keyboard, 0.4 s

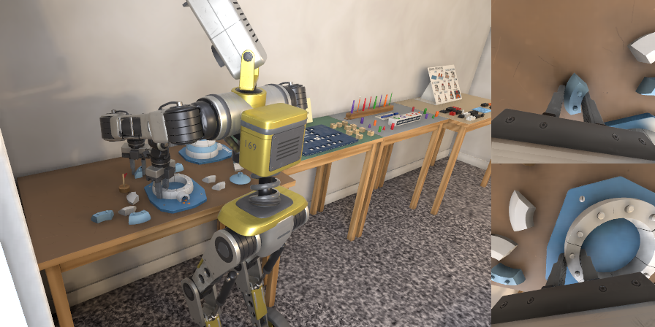R -272 676 1102, 0 100 -1, 42 1 91, 25. L -411 687 1283, 0 100 0, 100 0 0, 31. Base. Camera 701, 2 44 90, 100 -5 0

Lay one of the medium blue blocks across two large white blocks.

R> z12 L> x5
